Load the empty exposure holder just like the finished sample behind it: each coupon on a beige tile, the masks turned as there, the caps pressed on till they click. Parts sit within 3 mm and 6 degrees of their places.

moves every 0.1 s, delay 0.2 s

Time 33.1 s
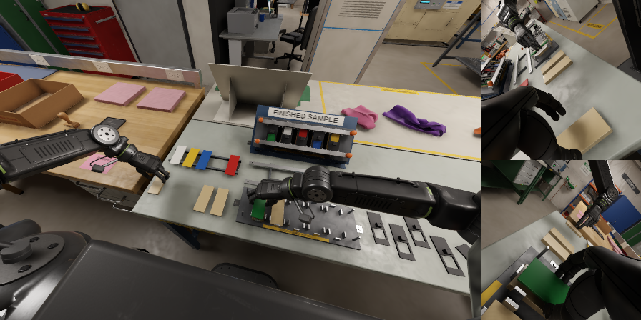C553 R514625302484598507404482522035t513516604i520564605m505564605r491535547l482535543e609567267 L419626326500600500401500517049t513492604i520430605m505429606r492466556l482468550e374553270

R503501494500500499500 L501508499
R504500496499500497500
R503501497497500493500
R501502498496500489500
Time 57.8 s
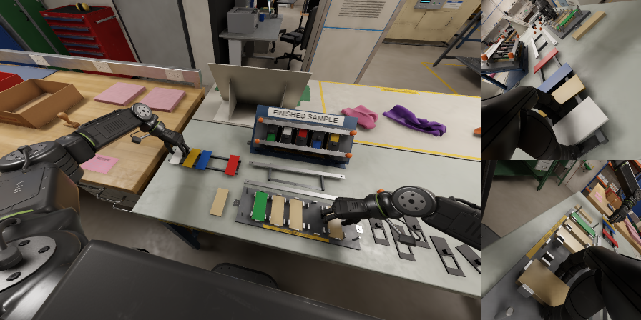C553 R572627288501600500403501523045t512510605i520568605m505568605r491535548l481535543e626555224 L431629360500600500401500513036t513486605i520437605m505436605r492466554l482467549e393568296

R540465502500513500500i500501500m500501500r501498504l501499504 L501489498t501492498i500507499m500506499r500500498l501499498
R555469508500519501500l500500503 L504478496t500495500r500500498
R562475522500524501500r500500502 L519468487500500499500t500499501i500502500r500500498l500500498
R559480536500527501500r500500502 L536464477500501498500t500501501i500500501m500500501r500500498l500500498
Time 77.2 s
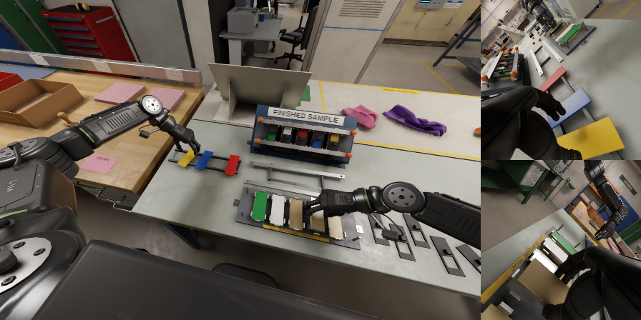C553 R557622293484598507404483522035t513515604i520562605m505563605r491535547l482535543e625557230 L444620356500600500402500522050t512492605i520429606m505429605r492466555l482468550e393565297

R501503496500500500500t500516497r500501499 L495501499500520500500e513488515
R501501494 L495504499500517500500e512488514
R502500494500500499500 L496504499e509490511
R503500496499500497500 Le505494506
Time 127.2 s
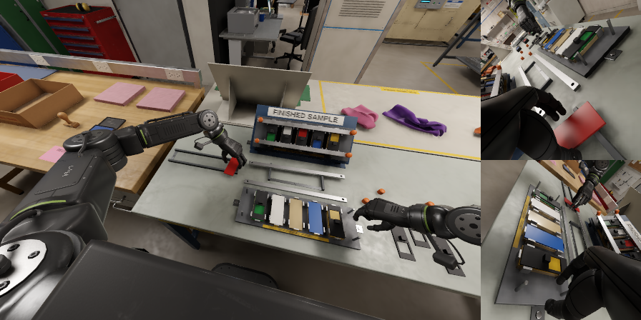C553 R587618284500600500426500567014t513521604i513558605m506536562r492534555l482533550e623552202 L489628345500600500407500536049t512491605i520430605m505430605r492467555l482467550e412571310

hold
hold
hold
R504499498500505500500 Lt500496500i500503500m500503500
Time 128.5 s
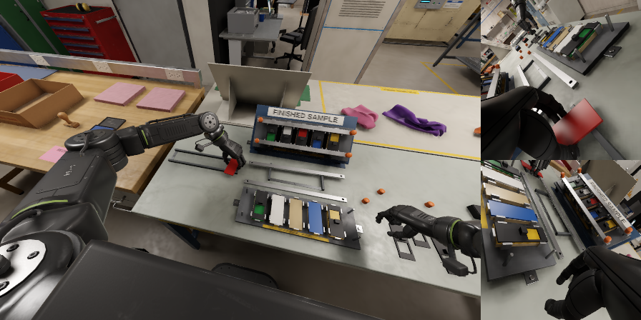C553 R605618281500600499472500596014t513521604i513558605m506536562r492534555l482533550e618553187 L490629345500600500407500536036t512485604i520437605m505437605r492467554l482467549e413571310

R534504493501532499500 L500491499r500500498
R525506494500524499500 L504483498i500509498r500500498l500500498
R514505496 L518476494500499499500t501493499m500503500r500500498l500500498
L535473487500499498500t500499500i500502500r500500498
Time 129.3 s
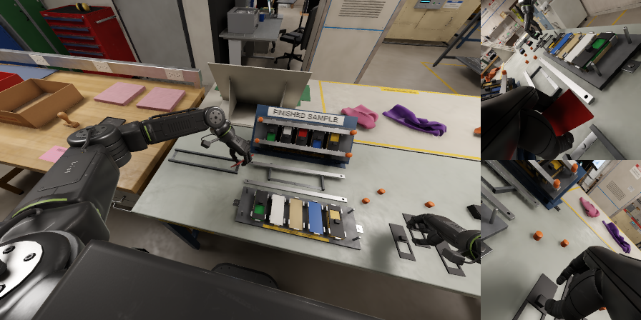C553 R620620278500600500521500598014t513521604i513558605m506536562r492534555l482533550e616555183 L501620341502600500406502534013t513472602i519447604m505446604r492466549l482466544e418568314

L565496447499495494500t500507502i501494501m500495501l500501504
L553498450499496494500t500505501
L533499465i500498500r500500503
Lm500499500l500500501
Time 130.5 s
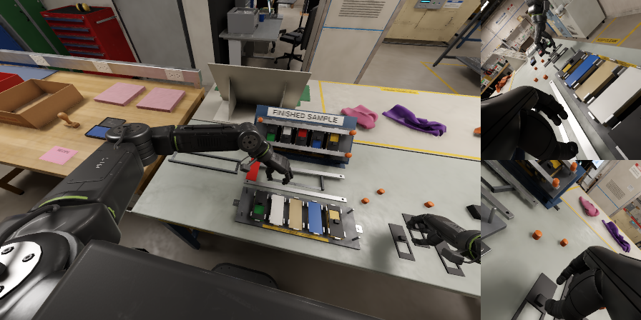C553 R620621278500600500521500598014t513521604i513558605m506536562r492534555l482533550e615555183 L529619321510599499404510527035t512484605i520436605m506436605r492466555l482467550e430571317

L462499535509501503500
L459500538510501503500
L463501534509501503500
L470502527508501502500
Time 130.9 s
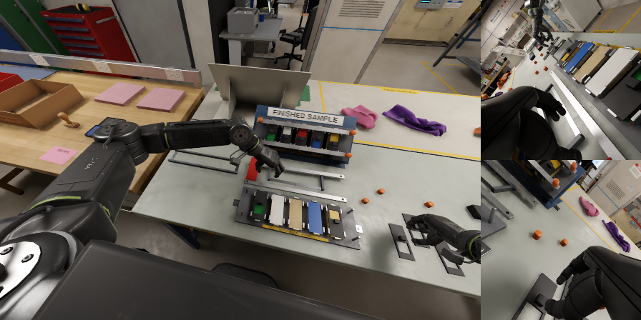C553 R620621278500600500521500598014t513521604i513558605m506536562r492534555l482533550e615555183 L518619332508599508404505529049t512492604i520430605m506430605r492466555l483467550e423569315

L480502517
L489501509503500501500
hold
hold
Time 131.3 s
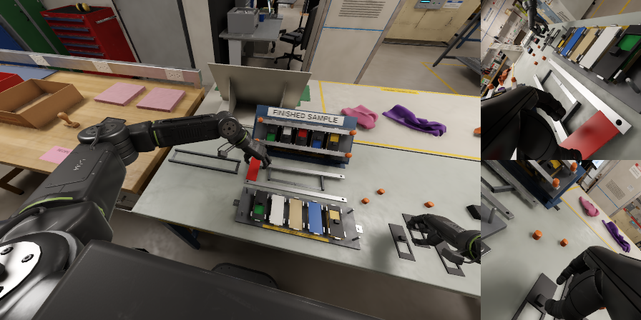C553 R621621278500600500521500598014t513521604i513558605m506536562r492534555l482533550e616555183 L511619339506599515405501530049t512492604i520430605m506430605r492466555l483467550e419568314

hold
L498506498501499502500
L498512498502497503500e502499501
L498518498
L498520498
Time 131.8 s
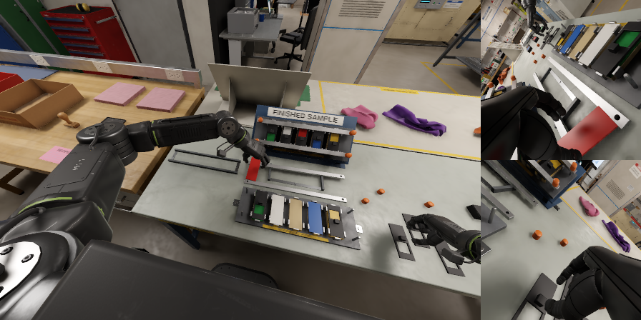C553 R621621278500600500521500598014t513521604i513558605m506536562r492534555l482533550e615555183 L510620340505599516404500529049t512492604i520430605m506430605r492466555l483467550e419568314

L498518498
L499513499
L499508499
hold
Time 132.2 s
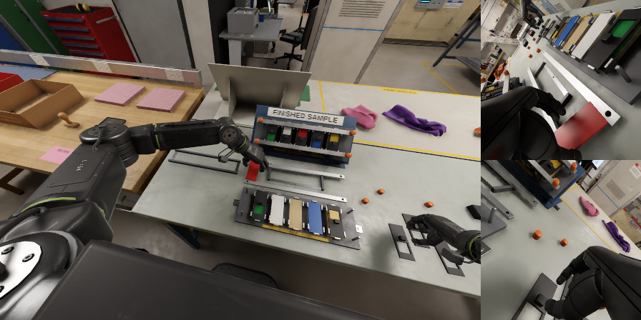C553 R621621278500600500521500598014t513521604i513558605m506536562r492534555l482533550e615555183 L510626339502599517404498527049t512492604i520430605m506430605r492466555l483467550e419570314

hold
hold
hold
L499499500t500494500i500505500m500506500
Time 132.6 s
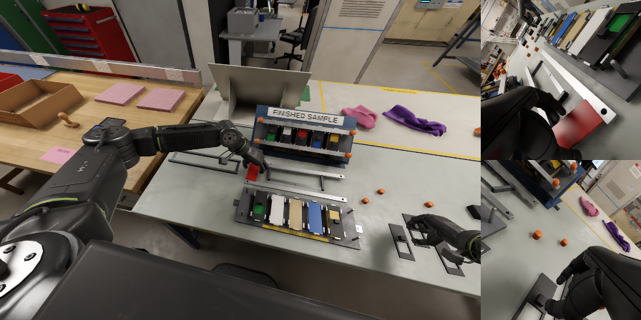C553 R621621278500600500521500598014t513521604i513558605m506536562r492534555l482533550e615555183 L510628339502599517404498527049t512492604i520430605m506430605r492466555l483467550e419571314

Lm500510500
Lt500494500i500505500m500505500
Lt500495500i500505500m500505500
Lt500501500i500505500m500500499
Lt500499500i499500500m500501500
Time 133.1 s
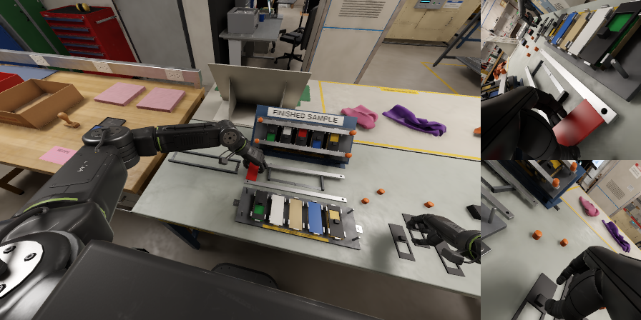C553 R621621278500600500521500598014t513521604i513558605m506536562r492534555l482533550e615555183 L510628339503599517404498527038t513487605i520435605m506436606r492466555l483467550e420571314

Lt500493499i500501500m500503499r500500499
Lt501486498i500503500m500506499r500500498l500500498
Lt501484497i500506499m499508498
Li499507499r500500497
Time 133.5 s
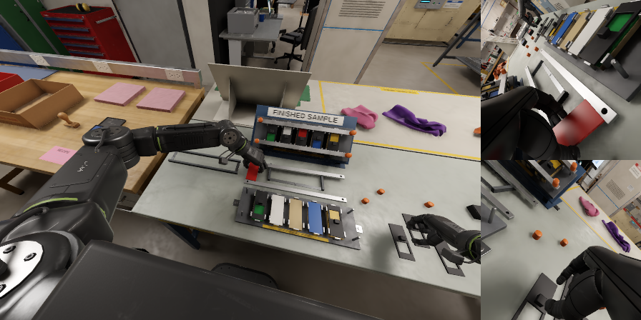C553 R621621278500600500521500598014t513521604i513558605m506536562r492534555l482533550e615555183 L510628339503599517404498527037t513486604i520436605m506437605r492466555l483467550e420571314

L499497499t501485497i499509498m499510497l501500498
L499494499r500500498
L499491500r500500498l500500498
L499489500t501484497m500509498r500500498l500500498
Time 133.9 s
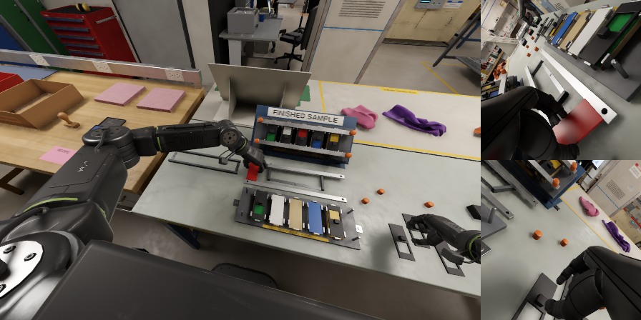C553 R621621278500600500521500598014t513521604i513558605m506536562r492534555l482533550e615555183 L510627339502599517404498527035t513485604i520437605m505438605r492466552l483467547e419570314

L499487499
L499486499i499507499r500500498l500499498
L499487499
L499489499
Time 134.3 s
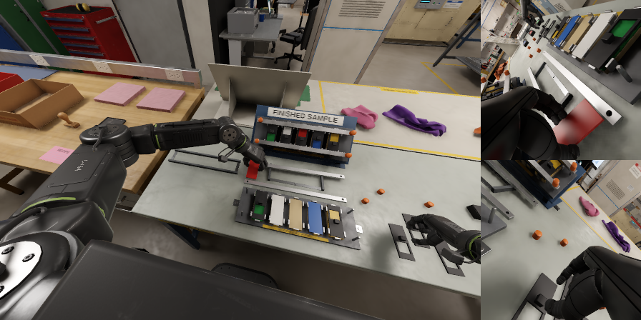C553 R621621278500600500521500598014t513521604i513558605m506536562r492534555l482533550e615555183 L510624339503599517404498527035t513486604i520438605m505438605r492466550l482467545e419569314

L499492499t500484497r499499499l500499499
hold
hold
hold
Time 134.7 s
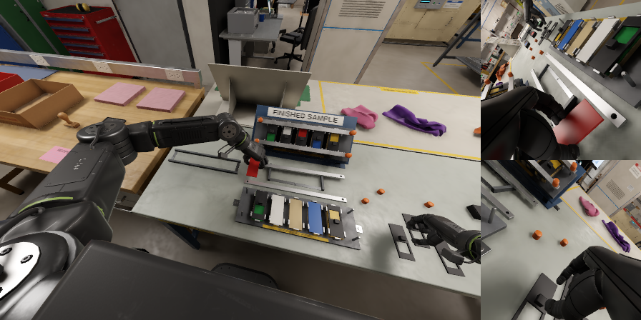C553 R621621278500600500521500598014t513521604i513558605m506536562r492534555l482533550e615555183 L510621339503599517404498527035t512486604i519437605m505438605r492466548l482466543e419568314

Li500507499r500499499l500499500
hold
L500499499
L503497493499500500500
L509494485498500499500
L520493471497499497500
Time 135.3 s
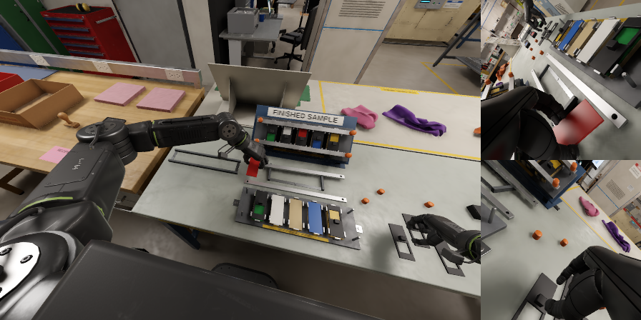C553 R621621278500600500521500598014t513521604i513558605m506536562r492534555l482533550e615555183 L510621339503599517404498527035t512486604i520437605m505438606r491465547l482465543e419568314

L530494458495499496500e513503504
L540496446493498494500e520506505
L545497438492498493500
R499499500 L549499434492498493500
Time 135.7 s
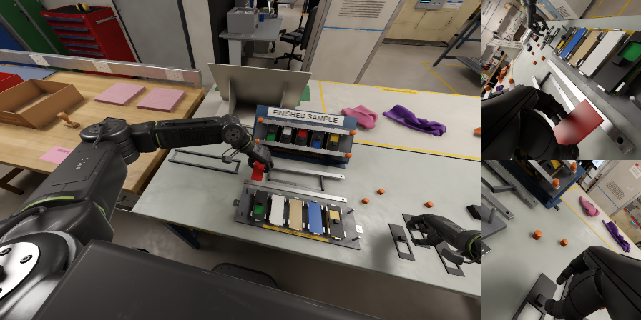C553 R621621278500600500521500598014t513521604i513558605m506536562r492534555l482533550e616555183 L517619330505599513404501526035t512486604i520437605m505438606r491465547l482465543e423568315

L549500432492498493500
L545502436492499493500
L540504443493499493500
L529508458495499494500
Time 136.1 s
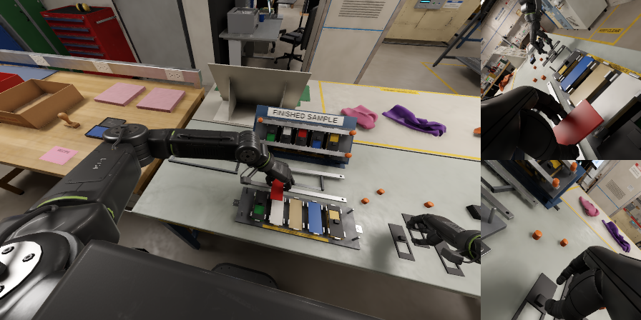C553 R620621278500600500522500598014t513521604i513558605m506536562r492534555l482533550e615555184 L533619310511599505403510523035t512486604i520438605m505438606r491465547l482465543e433574316

L519511472
L509509485
L503506493499500499500
hold
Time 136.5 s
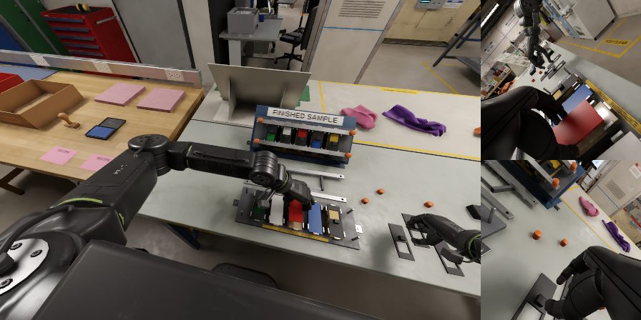C553 R620621278500600500522500598014t513521604i513558605m506536562r492534555l482533550e615555184 L542621298516599500404516522035t512486604i520438605m505438606r491465547l482465543e439579315

hold
hold
hold
R499506497 L499504499501500499500
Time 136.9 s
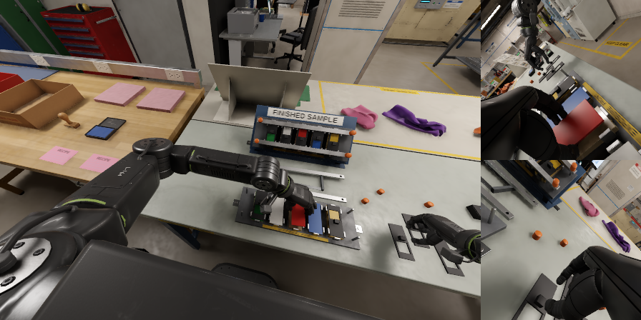C553 R620621278500600500521500598014t513521604i513558605m506536562r492534555l482533550e615555184 L543623296517599499404517522035t512486604i520438605m505438606r491465547l482465543e440581314

R499513496 L499508498502501499500
R499519496 L499508498
R499520497 L499506498
R499518498 L497503497
R499513499 L496501495
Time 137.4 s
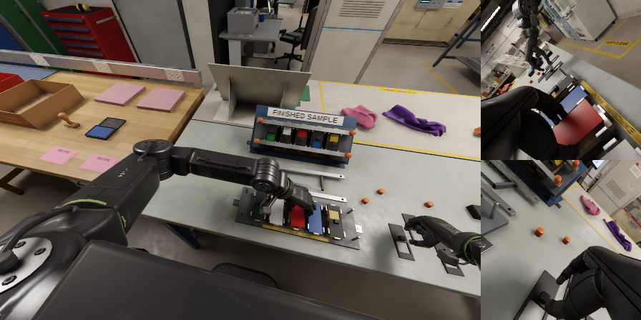C553 R621625277500600500522500598014t513521604i513558605m506536562r492534555l482533550e616555185 L543625296518598501404517523035t512486604i520438605m505438606r491465547l482465543e440582314

R499508499 L494501496501500501500
L494501497501500503500t503484498m500510497r500499499
L496501499501500507500
L499502499500500511500
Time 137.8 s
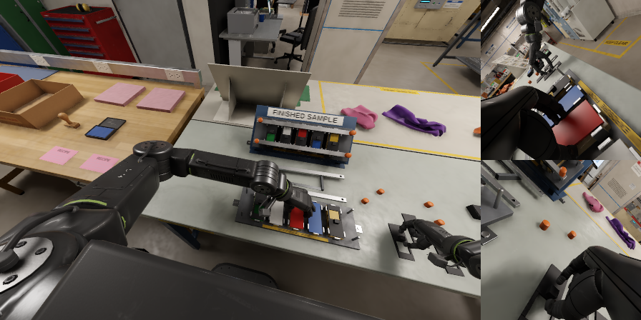C553 R621630277500600500521500598014t513521604i513558605m506536562r492534555l482533550e617555186 L542626295517598501404517523035t511485604i520438605m505438606r491465547l482465543e439583314

L501503499500500513500
L502503500500500513500
L501502500
hold
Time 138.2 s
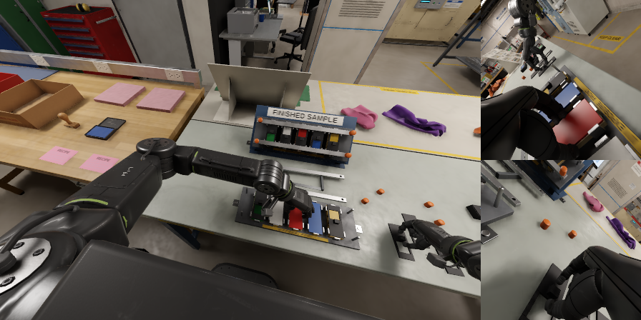C553 R620630277500600500521500598013t513521604i513558605m506536562r492534555l482533550e617555186 L542627295508600501403508523035t512485605i520437605m505438606r492464547l482465543e443581315

L499501499501500502500
L499500499
R499499500
hold
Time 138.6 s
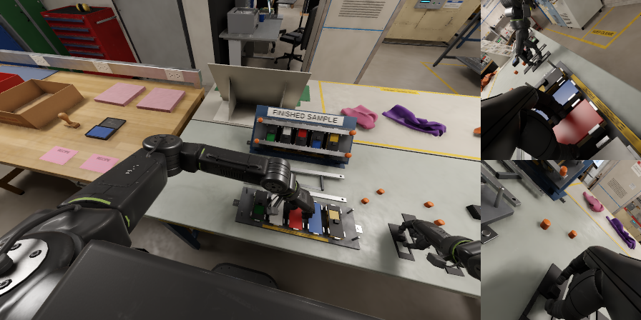C553 R620630277500600500521500598013t513521604i513558605m506536562r492534555l482533550e617555186 L542627295501600502403500523035t512485605i520437605m505438606r492464547l482465543e447579316

Rt500502500i500497500 Lt502488498i499506499m500507498
Rt500504500i500495500 Lt501496500i500502500m500502500
R498499499t500504500i500495500 L499499499t500501500i500499500m500499500
Rt500504500i501494500 Lt500501500i500498500m500499500
Rt500503500i501494500 Lt500502500i500498500m500498500
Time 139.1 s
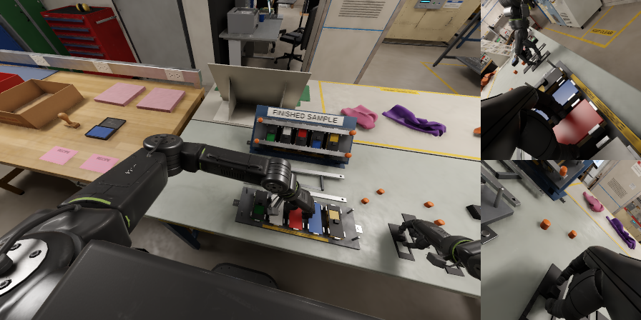C553 R620630277500600500521500598010t513523604i513555605m506536562r492534555l482533550e617555186 L542627295500600502403500523036t512486605i520437605m506437606r492464547l482465543e447579316

Rt500503500i501494500 Lt500502500i500498500m500498500
Rt500504500i501494500 L499498500t500505500i500495500m500494500r500501501l500501501
Rt499500500i500498499 L499491500i500495500m500494500l500500502e501492504
Rt500505498i501493497 L497483501500499500500r500500504l500501503
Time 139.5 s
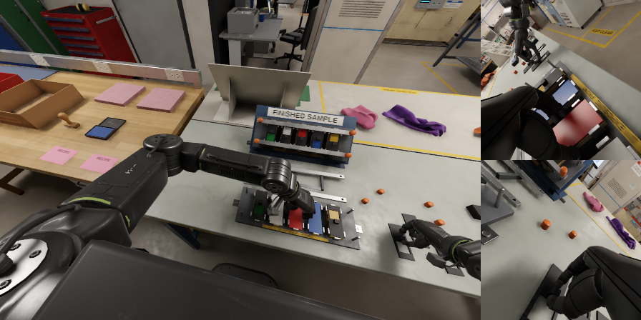C553 R620630277500600500521500598004t513527604i513549606m506537562r492534555l482533550e617555186 L542627295500600502403500523041t512489605i520435605m506435606r492464547l482465543e447579316

Rt501511496i502488495m500500497r500500498l500500498 L486478506500496500500r500501503l501502505
R499498500t502515495i503486494l501500498 L472477513500491500500t500500499r500501506
R498490500i502487495r500500497 L454480523499485500500l500500502
R496481502m500500497l501500498 L441483530499480500500r500501504l500500501
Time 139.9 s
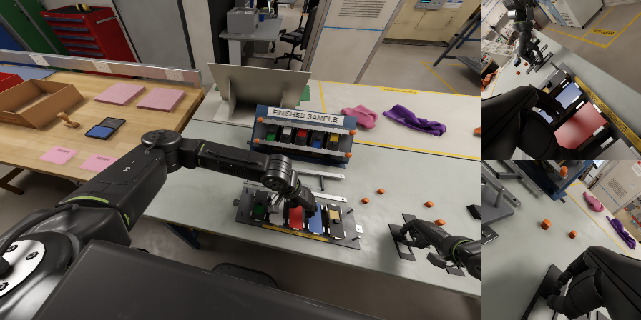C553 R620630277500600500521500598002t513527604i514547605m506537561r492534554l482533549e616555186 L540622296500600502402500521050t512492605i520430605m506430606r492465550l482467547e443575317

R490469511501500498500r500500498 L431487535499477500500r500500502l500500501
R483461522502500497500m500500497r500500498l500500498 L427489538500475500500
R472460538502500496500 L425491539500474500500
R464463551502500495500m500500497r500500498l500500498 L425492539500474500500l500500501e428482469
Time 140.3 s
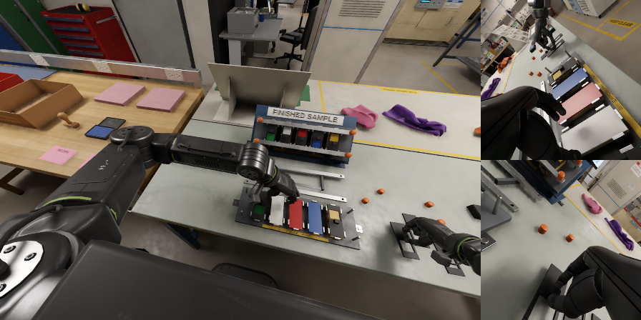C553 R619624279501600500521500598002t513528604i513547605m506537557r492533552l483533547e617554186 L523617305500600501400500500050t512492604i520430605m506429606r492466555l482467549e422572314

R458469560503501494500 L424493539499474501500e433479465
R455473563503501493500m500500498r500500498l500500498 L424493540499474501500e438476462
R456477561504500493500 L424493539499474501500
R459480556504500494500m500501499r500501499l500501499 L424493539500474500500
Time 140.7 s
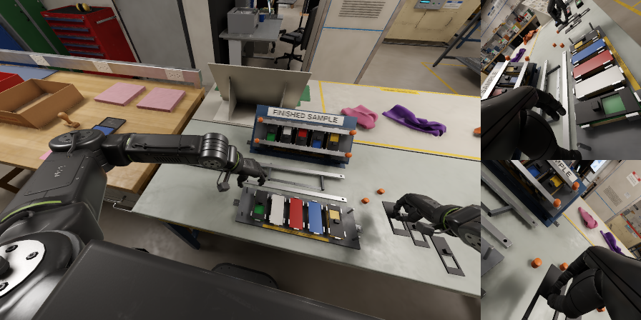C553 R609613295506600502522497598002t513528604i513547605m506537554r492533550l482533545e624552204 L500614318500600501404501472050t512492604i520430605m506429606r492466555l482467550e400566304

R467484545503500495500e502483566 L424492538500474500500
R475489533e499487550 L424492538500474500500
R484493519502500498500r499501499l500501499e497490532 L424492538500474500500
L425492538500475500500
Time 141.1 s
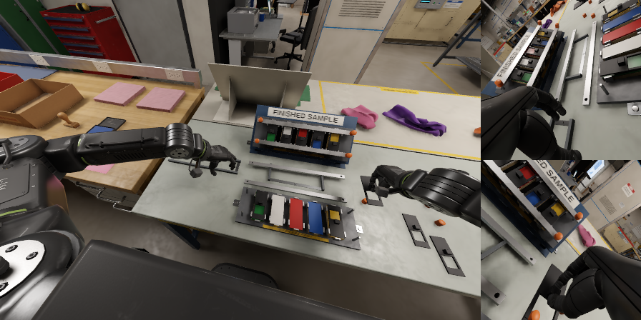C553 R597607312512599505522492597002t513528604i513547605m506538553r492534548l482534544e626547226 L476612330500600500416500446050t512492604i520430605m506429606r492466555l482467550e385559290

L429492536500476501500
L435493533500478501500
L448494527500482501500
Rr500501499 L461496520500486500500
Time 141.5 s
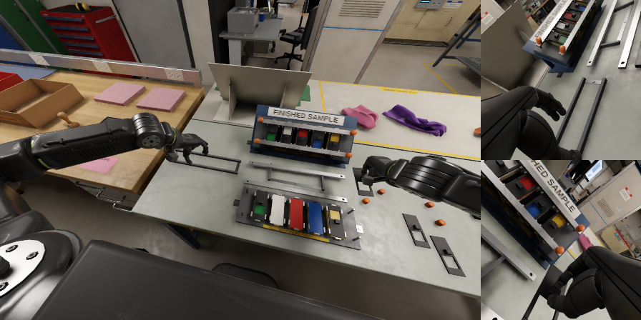C553 R594605316514599506522491597002t513528604i513547605m506538553r491535547l482535543e626545230 L453610343500600500433500425050t512492604i520430605m506429606r492466555l482467550e378554279

L477498512
hold
L496499501
hold
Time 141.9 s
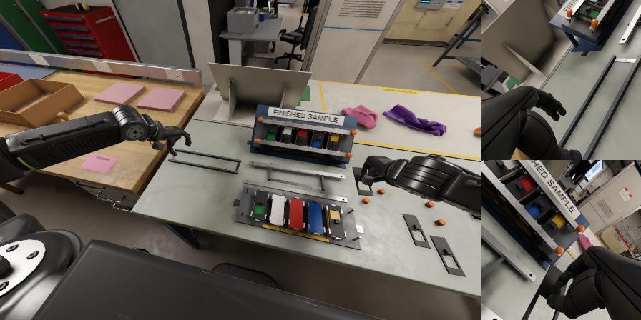C553 R594605316514599506522491597002t513528604i513547605m506538553r491535547l482535543e626545230 L442609349501600499444500417050t512492604i520430605m506429606r492466555l482467550e377553276

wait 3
R501500499
R502500498
hold
hold
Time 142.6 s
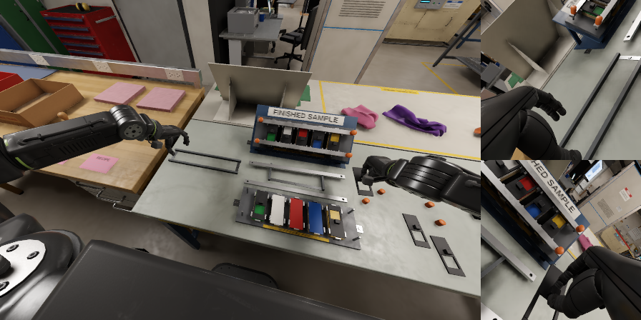C553 R594606316514599506522491597002t513528604i513547605m506538553r491536547l482535543e626545230 L440609349500600500445500416050t512492604i520430605m506429606r492466555l482467550e377553276

hold
hold
B497503500
B490510500
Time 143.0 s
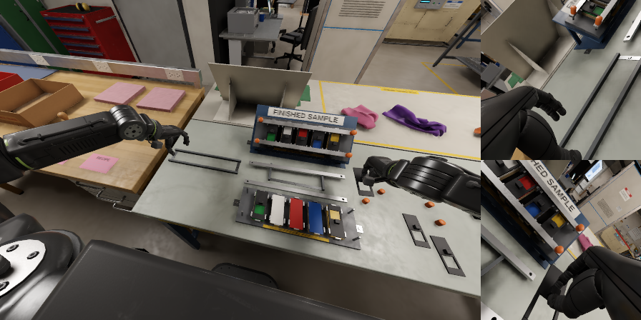C553 R595606316514599506522491597002t513528604i513547605m506538553r491536547l482535543e626545229 L440608349500600500445500416050t512492604i520430605m506429606r492466555l482467550e377553276

B480521501
R495496497500500499500 B470531501
B463538502
R495497498 B459541502
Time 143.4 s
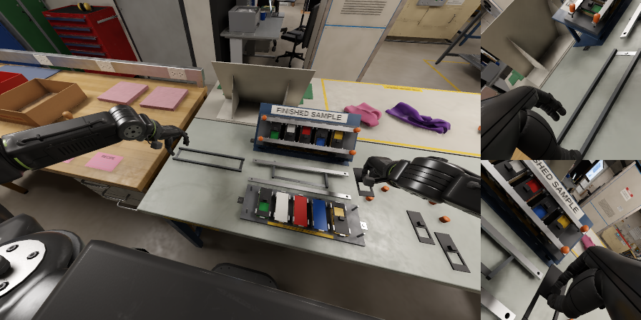C553 R594606315513599506522491597002t513528604i513547605m506538553r491536547l482535543e624545228 L439608348500600500445500416050t512492604i520430605m506429606r492466555l482467550e374552274

B460541501
B465536501
B472529501
B481519501
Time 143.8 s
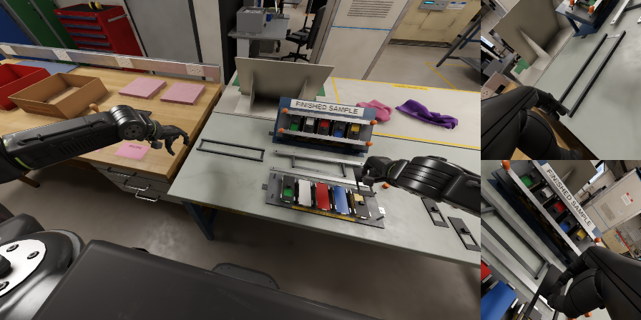C552 R595605316515599506522491597002t513528604i513547605m506538553r491536547l482535543e627545230 L441609350501600500445500416050t512492604i520430605m506429606r492466555l482467550e378553277

hold
Rt503514495r500501500
hold
hold
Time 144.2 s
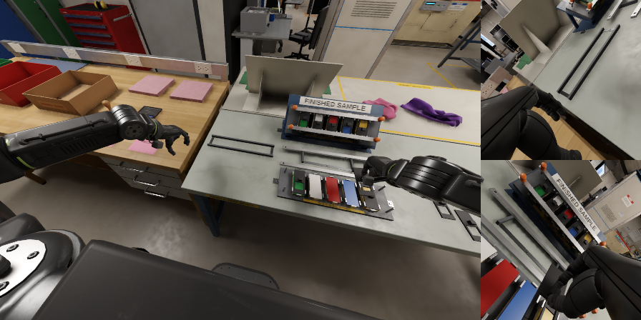C553 R596606316514599506522491597002t513528604i513547605m506538553r492536547l482535543e627545230 L441608350501600500445500416050t512492604i520430605m506429606r492466555l482467550e378553277

L497499498
hold
hold
hold
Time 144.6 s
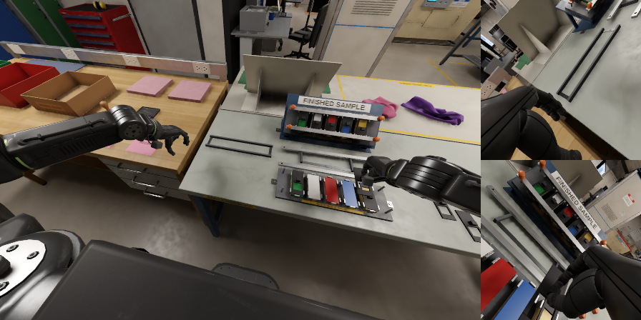C553 R595606316514599506521491597002t514528604i513548605m506538553r492536547l482535543e626545229 L440608349500600500445500416050t512492604i520430605m506429606r492466555l482467550e377553276

hold
hold
hold
hold
